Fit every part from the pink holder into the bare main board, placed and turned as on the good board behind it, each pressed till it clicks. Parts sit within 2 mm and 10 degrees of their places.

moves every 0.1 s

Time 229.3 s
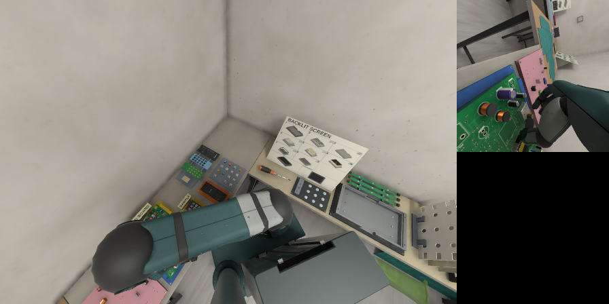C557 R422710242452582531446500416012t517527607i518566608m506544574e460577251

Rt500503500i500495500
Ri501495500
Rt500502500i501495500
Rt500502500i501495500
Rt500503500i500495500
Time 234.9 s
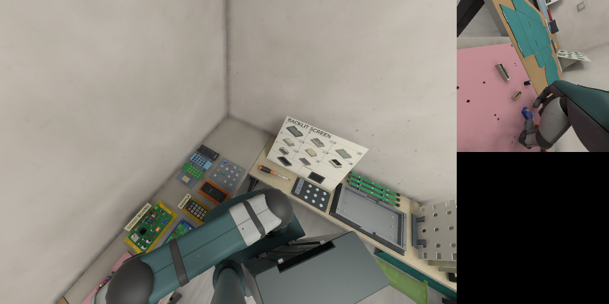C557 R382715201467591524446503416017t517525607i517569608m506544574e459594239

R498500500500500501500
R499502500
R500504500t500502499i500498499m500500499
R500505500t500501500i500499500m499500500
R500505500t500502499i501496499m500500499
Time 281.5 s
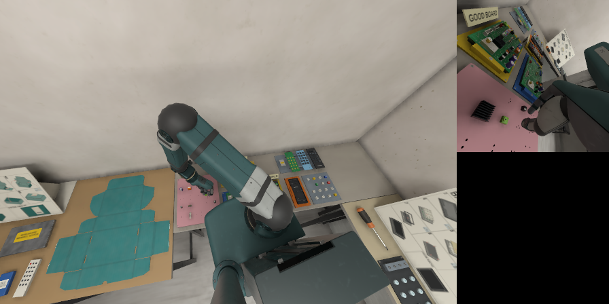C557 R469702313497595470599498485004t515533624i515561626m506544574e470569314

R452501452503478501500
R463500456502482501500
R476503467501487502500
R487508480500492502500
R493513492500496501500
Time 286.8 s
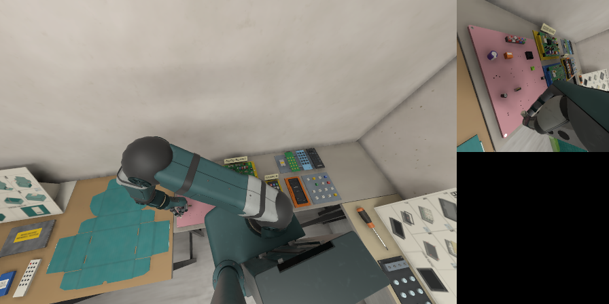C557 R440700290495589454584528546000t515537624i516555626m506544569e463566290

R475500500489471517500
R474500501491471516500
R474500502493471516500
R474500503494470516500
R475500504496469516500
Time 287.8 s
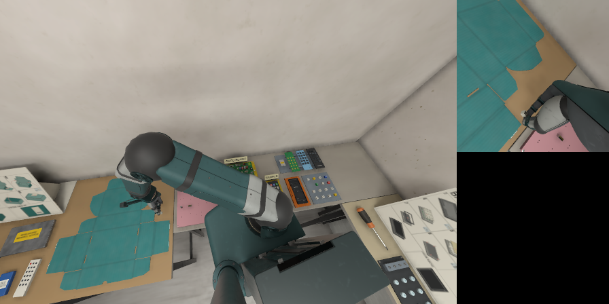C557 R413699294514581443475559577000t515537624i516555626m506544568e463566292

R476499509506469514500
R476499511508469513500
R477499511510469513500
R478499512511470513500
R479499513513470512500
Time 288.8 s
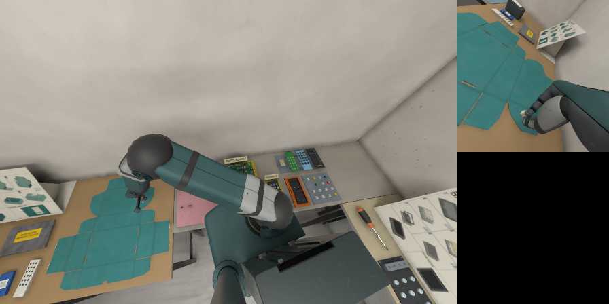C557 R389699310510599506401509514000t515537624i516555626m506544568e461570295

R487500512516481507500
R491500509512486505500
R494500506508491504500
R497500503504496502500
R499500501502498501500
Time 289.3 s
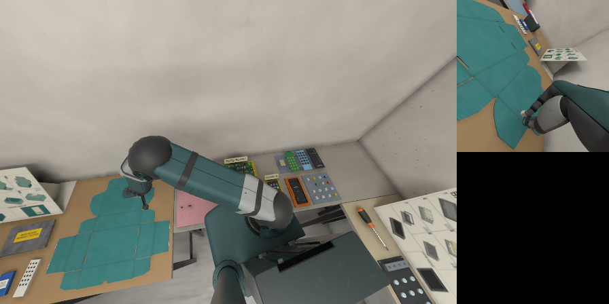C557 R384699315498597526400500492000t515537624i516555626m506544568e460573296

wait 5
R500500499
hold
hold
hold
B499500498
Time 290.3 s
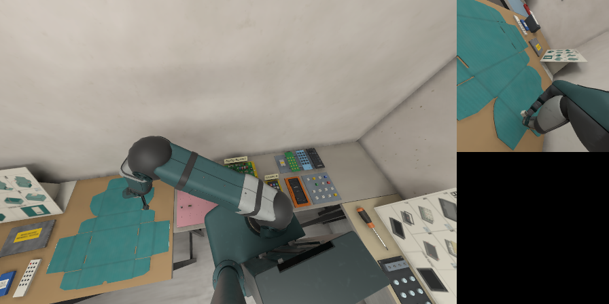C557 R384699315497596527400499491000t515537624i516555626m506544568e460573296

B495500490
B489500479
R501500500 B483500469
B477501460
R501500501 B472501450
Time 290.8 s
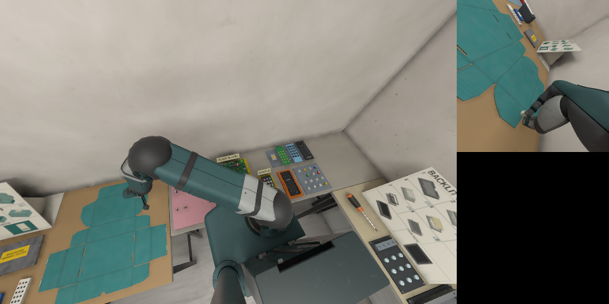C557 R384699315497596527400499491000t515537624i516555626m506544568e459573295

R501499501500501500500 B468502443
B464502435
B461502429
B459503425
R500500501 B457503420
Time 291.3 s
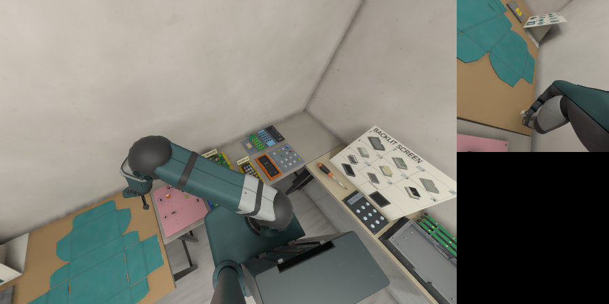C557 R384699315497596526400499492000t515537624i516555626m506544568e458573296

B456503419
B456503420
B457503421
B459503424
B462503428
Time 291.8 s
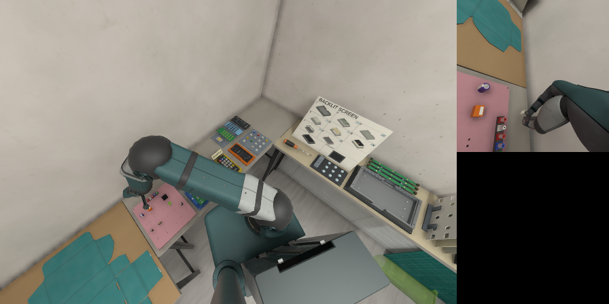C557 R384699315497596526400499492000t515537624i516555626m506544568e458573296

R500500500 B465503435
B469502443
B473502452
R500500500 B478501461
R500500500500500500500 B484501471
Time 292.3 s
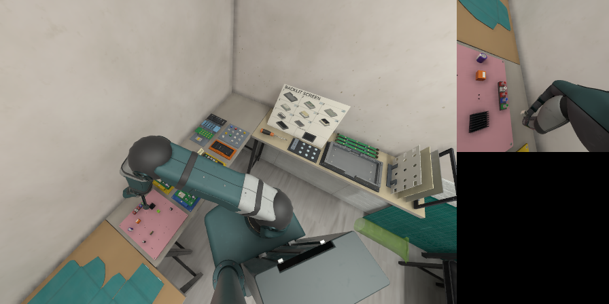C557 R384699315497596526400499491000t515537624i516555626m506544568e459573296

B490501481
B495501490
R499500500 B494501492
R500500499 B486501486
B474501476
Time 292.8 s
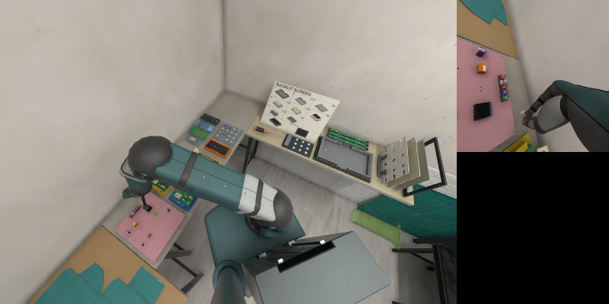C557 R385699314497597526400499491000t515537624i516555626m506544568e459573295

R501499499 B463502468
B454502461
B446503454
R501500500 B439503448
R501499500 B435504443
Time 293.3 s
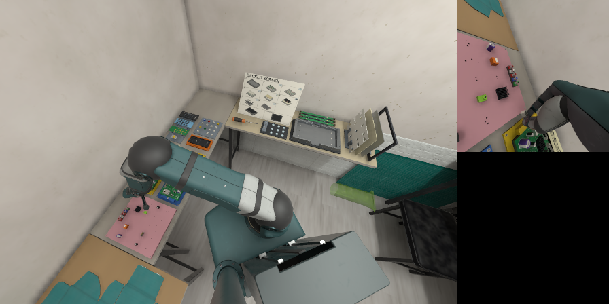C557 R384699315497596526400499491000t515537624i516555626m506544568e458573297

B433504441
R500500501 B433504441
B434504442
B438503445
B444503451
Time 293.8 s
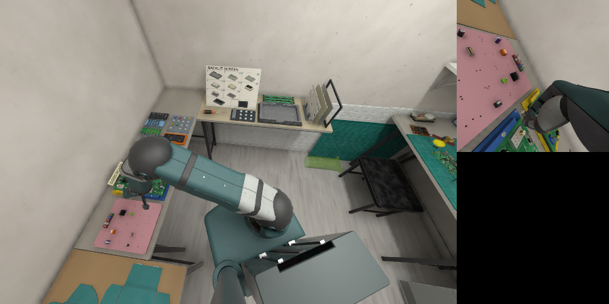C557 R384699315497596526400499491000t515537624i516555626m506544568e458573297

B452502458
B461501467
R499500500 B471501477
B482500485
R499501500
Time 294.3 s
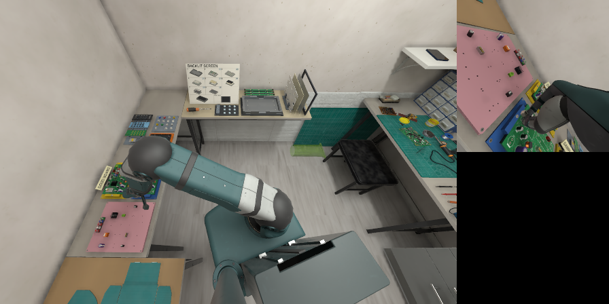C557 R384699315497596526400499491000t515537624i516555626m506544568e460573296

hold
hold
hold
R501499499
hold
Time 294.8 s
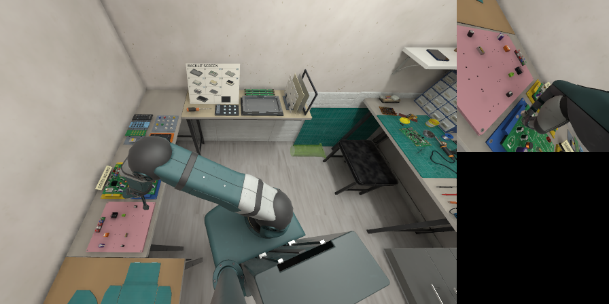C557 R384699315497596526400499491000t515537624i516555626m506544568e460573296

hold
hold
hold
R497500504
R494500509500501500500
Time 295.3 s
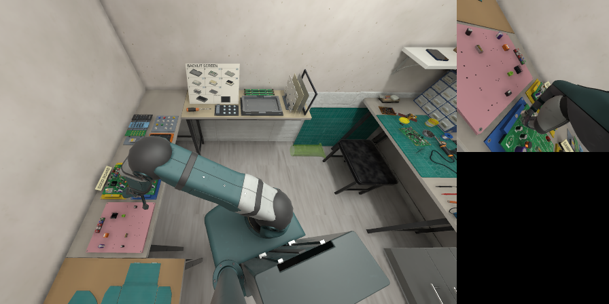C557 R383699316497596526400499492000t515537624i516555626m506544568e460573296

R488500518500503500500
R483500527500504500500
R478500538500505500500
R475499545500506500500
R477500544500506500500
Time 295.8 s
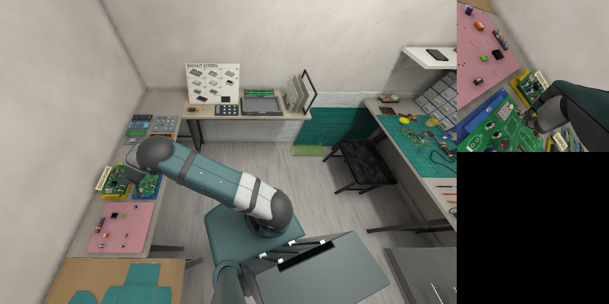C557 R373699333500597526400500500000t515537624i516555626m506544568e458581303

R481502539500505500500
R487508529500504500500
R492514521
R496518511501501501500
R499518504
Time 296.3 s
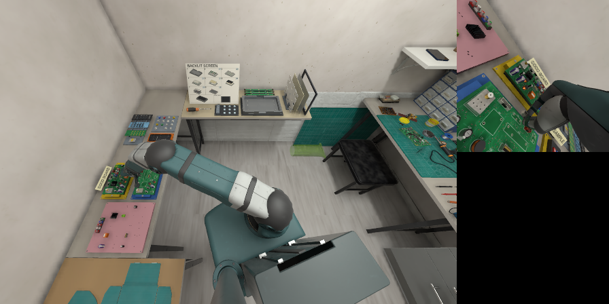C557 R368705345502597526400500505000t515537624i516555626m506544568e456593309

R500515501
R500511500
R500506500
hold
R501500500
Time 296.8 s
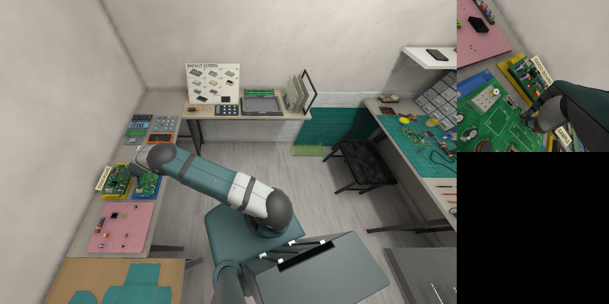C557 R368709345501596526400500505000t515537624i516555626m506544568e455597309

hold
hold
R500501500
R500502499
R500502499
R500502500
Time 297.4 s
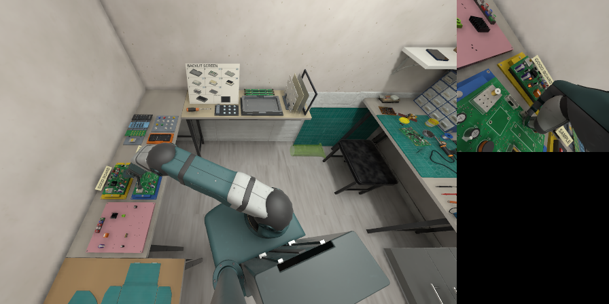C557 R368710345501596526400500505000t515537624i516555626m506544568e455597309

R501502500
R501502500t500503499
hold
R500501500
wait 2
Ri501497499
Rt500501500i500499500
Rt500499500i500501500
Rt500496500i499503500
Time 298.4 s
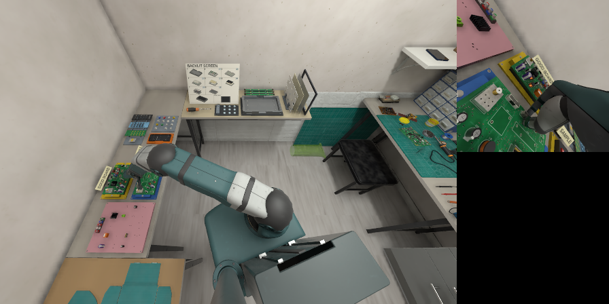C557 R368711345501596526400500505000t515536624i516556626m506544568e455598309

Rt500496500i499504500
hold
Rt500499500i499504500m500500502
Rt500501500i500502500m500499503
R500499500t500501500m500499504
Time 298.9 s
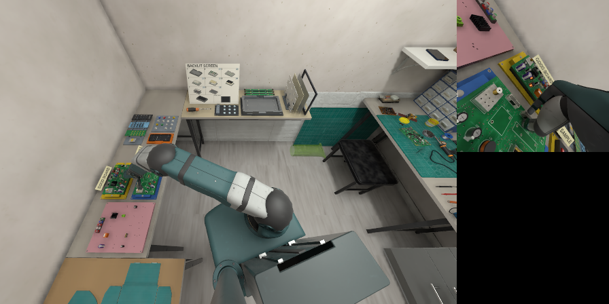C557 R368711345501596526400500505005t515532624i515560626m506544570e455598309

R500497500
R500494500m500500502
R501492500m500501502
R501493500
R500495500
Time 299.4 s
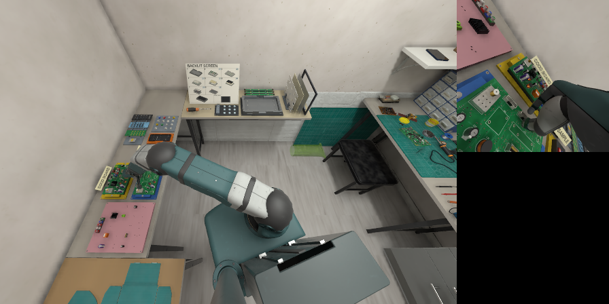C557 R368708345501596526400500505004t515533624i516561626m506544574e455596309

hold
hold
hold
Rt500505500i500494500
hold
Rt500505500i501493499
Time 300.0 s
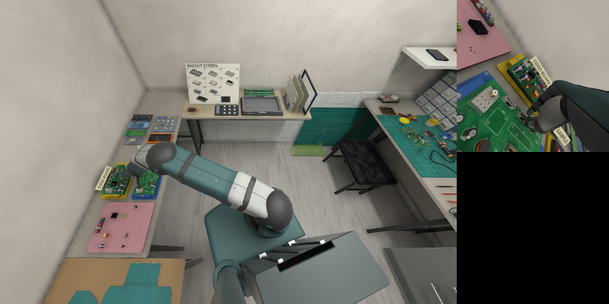C557 R368708345501596526400500505000t515537624i516556626m506544574e455595309

R500501500t500505500i501493499
R500503500t500504500
R500505500t500504500
R500506500t501504499i501495499
R500506500t501512495i502487495m500500498
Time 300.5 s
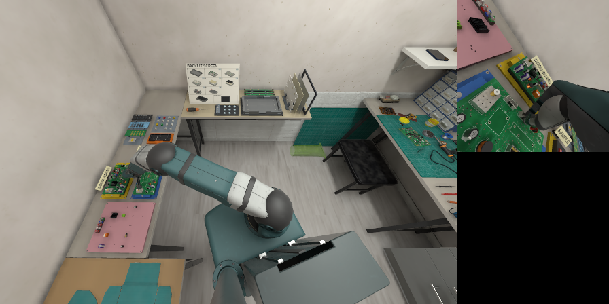C557 R367709345501596526400499505000t515540625i517551626m506544574e455597309

R501507500t502521491i504479491m500500497
R501508500t503527488i505474487
R501510500m500500497
Rm500500497
R502511500m500500497
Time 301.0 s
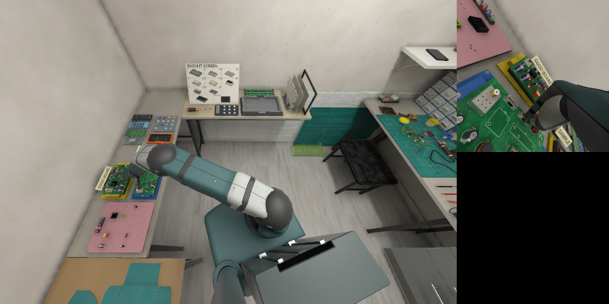C557 R367710345500596527400499505000t513542624i517550625m506544569e454598309

Rt505524489i505476488m500500497
R503511500m500500497
Rm500500497
Rm500500497
Ri505475487m500500497
Rm500501498
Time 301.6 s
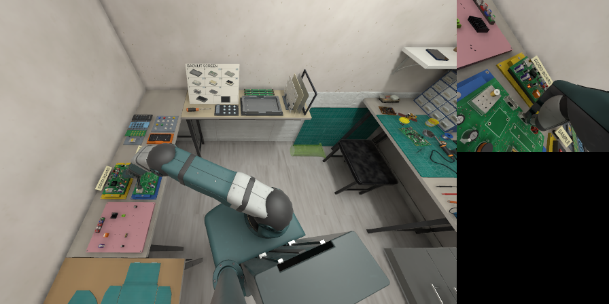C557 R367710345500596527400499505000t513542624i517550625m506544564e454598309

R500502501t505522490i504478489
R501504500t504510496i502491496m500500504
R502506500t503496500i499509501m500499509
Rt502491501i498511501m500500508
R502505499i498509500m500500506
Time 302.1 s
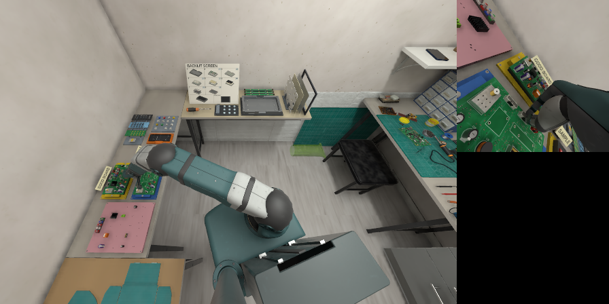C557 R367710345501596527400499505000t513542623i517556626m506544571e455598309

R502501499499500499500t502489502m500500504
R502497499t503488502m500500502
R501492500t503490502m500500501
R500486499t501498500
R499483496t500502500
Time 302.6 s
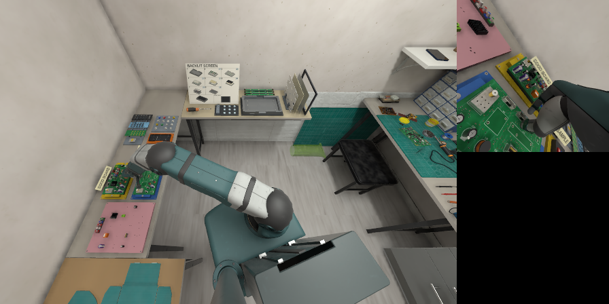C557 R368707345501597526400500505008t516529625i516560625m506544574e455595309

R499485489499500500500
R498491479498500500500t499503500
R497496467496500500500
R496498456495499501500
R497499447494499501500
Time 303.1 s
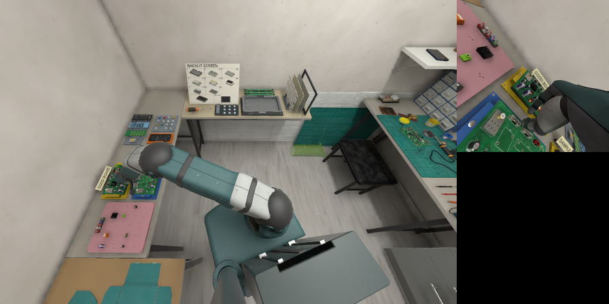C557 R366703331500598521400499505004t515533625i516560625m506544574e455589303

R499500441493499500500
R501499438493499500500
R503499437493499500500
R506499438493499500500
R509500439493499499500
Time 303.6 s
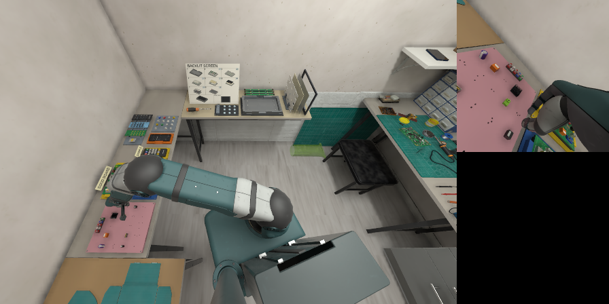C557 R367702299500600509400499503004t515533625i516560625m506544574e454583289

R510499442493499499500
R511499445493499499500
R511500452494499499500
R510500462495500499500
R508504473
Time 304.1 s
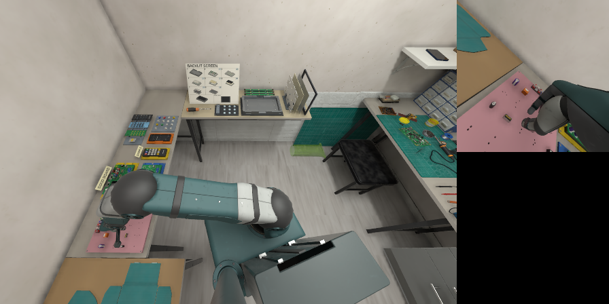C557 R372702274501600499400501502004t515533625i516560625m506544574e454579277

R505509483498500500500
R502513491
R501516496
R501515499
R501513500
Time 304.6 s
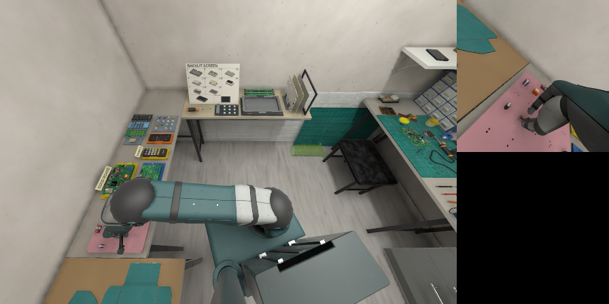C557 R374709268501600496400501502004t515533625i516560625m506544574e453584275

R500508500
hold
R500500500500500500500
hold
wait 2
R500503500501499501500t500499500i500501500
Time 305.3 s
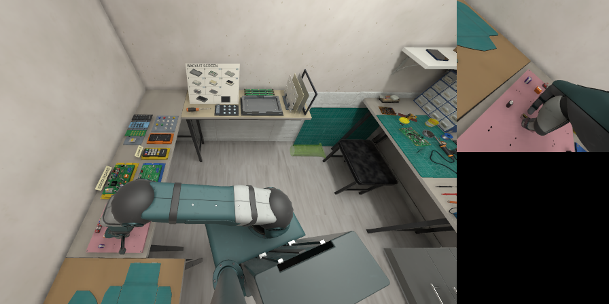C557 R374711268501600496400501502004t515533625i516560625m506544574e452585275

R499505500
R499506500
R500505500i500501500
R501504500
hold
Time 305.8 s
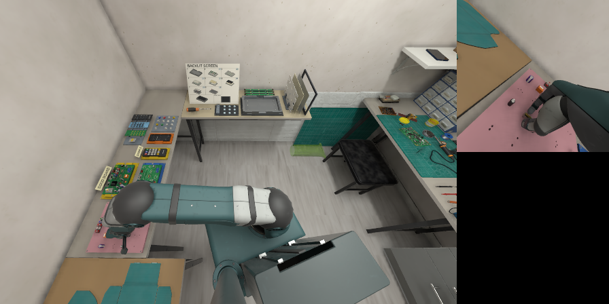C557 R374713268500600497400500501005t515532625i516561625m506544574e451588275

hold
hold
Rt500506500i500496500
hold
Rt500506500i500495500
Rt500506500i501495500
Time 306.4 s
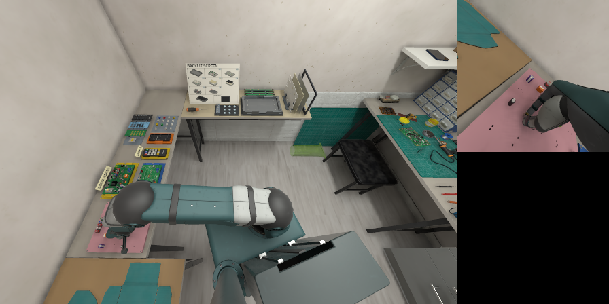C557 R374714268500600497400500501000t515537625i516558626m506544574e451588275

Rt500502499i500498499
Rt501505498i501496498m500499498
R500501500t500505498m500500497
Rt500507498i501494499
R500499500m500500497
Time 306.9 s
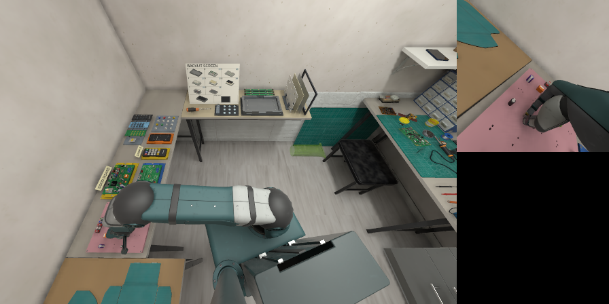C557 R374714268500600497400500501000t515538625i516557626m507544571e451588275

hold
R500498500m500500497
R500496500
R501492500
R501487500
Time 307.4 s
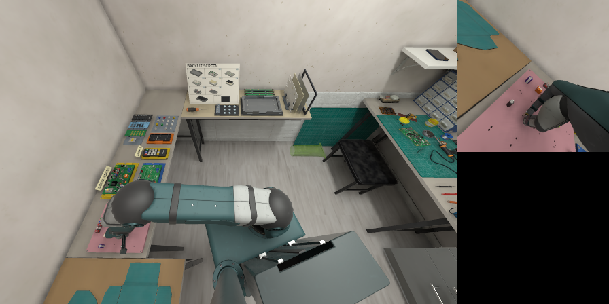C557 R374711268501600497400501501000t515538625i516557626m507544568e452586275

R501481500
R502475501
R508474502
R517480504
R528488506500501500500
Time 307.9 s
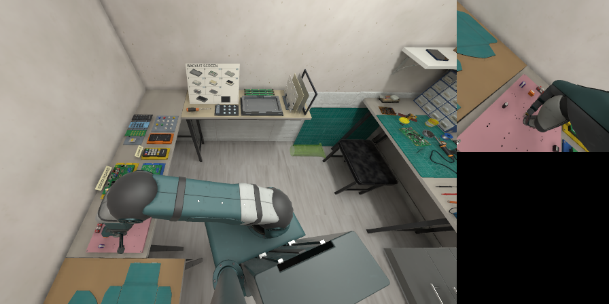C557 R379700269500600497400500501000t515538625i516557626m507544568e456575275

R538495509500502500500
R542499509
R540500508
R532500506500501499500t502506499i501494498m500500499
R521501504
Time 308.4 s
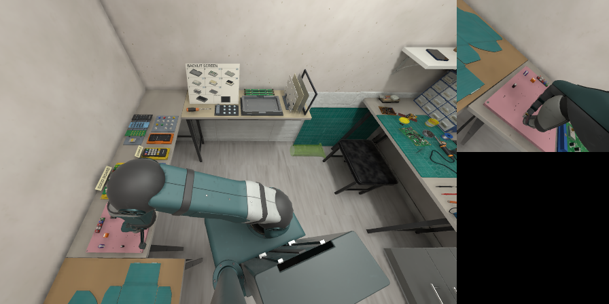C557 R398699273500600497400500504000t515538625i516557626m507544568e461566277

R511500502
R505500501
hold
hold
hold
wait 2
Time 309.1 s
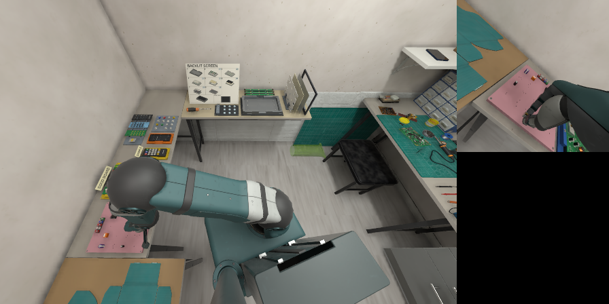C557 R400699273500600497400501504000t516538625i516557626m507544567e462565277

B506500500
B515500500
B527500502
B537500504
B546501505
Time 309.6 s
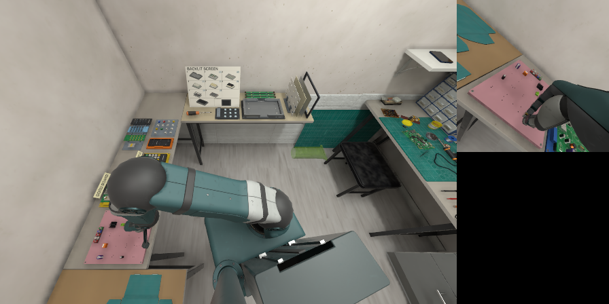C557 R400699273500600497400501504000t516538625i516557626m507544567e463565275

B554501505
B561501503
B565501501
B567501501
B568500500
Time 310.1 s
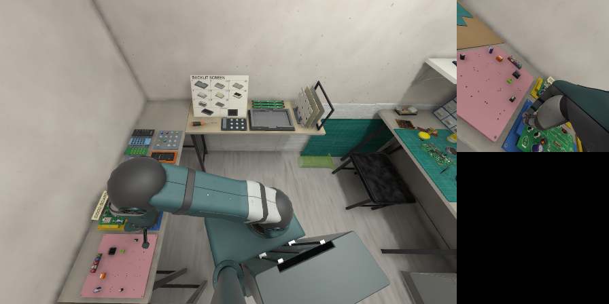C557 R400699273500600497400501504000t516538625i516557626m507544567e463565274

B567500500
B564500500
B559501501
B552500500
B543500499
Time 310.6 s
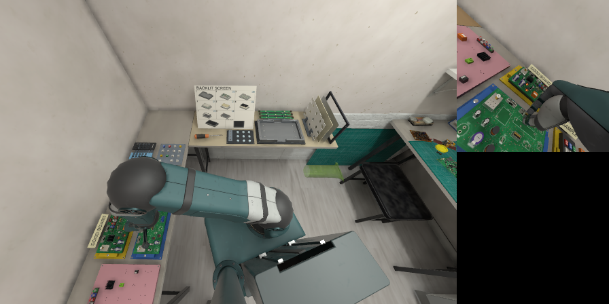C557 R400699273501600497400501504000t516538625i516557626m507544567e463565275

B534500499
B523500500
B512500500
hold
hold
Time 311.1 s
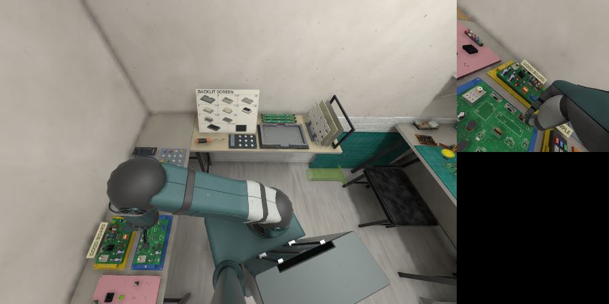C557 R400699273501600497400501504000t516538625i516557626m507544567e462565277

hold
hold
R507500502 B500500500
R515501502500501500500
R521506503
